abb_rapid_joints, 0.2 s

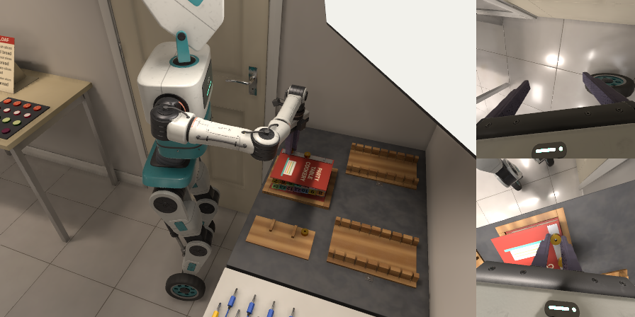R joints 82 10 -86 83 -98 92 -68, 465 4 918, 0 -1 -100, 64 77 -1, 24. L joints -24 20 -51 31 36 -16 -71, -180 325 394, -34 0 -94, 94 3 -34, 128. Torso joints 387. Base. Camera 359 -1116 1860, -7 74 -67, 100 8 -2
T_ROB_R: MoveAbsJ [81.9,9.7,-85.7,82.6,-98.3,92.2,-67.7], vmax, fine, tool0;
T_ROB_R: g_MoveTo 24.1;
T_ROB_L: MoveAbsJ [-23.7,20.1,-50.5,31.2,36.0,-16.3,-70.7], vmax, fine, tool0;
T_ROB_L: g_MoveTo 128.0;
Set_torso [387.4];
Set_base [0.0,0.0,0.0];

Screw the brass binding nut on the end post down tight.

T_ROB_R: MoveAbsJ [81.1,9.5,-84.5,82.5,-99.2,92.7,-38.3], vmax, fine, tool0;
T_ROB_R: g_MoveTo 0.0;
T_ROB_L: MoveAbsJ [-23.7,20.0,-50.6,31.2,36.2,-16.3,-70.8], vmax, fine, tool0;
Set_base [0.1,0.1,0.0];
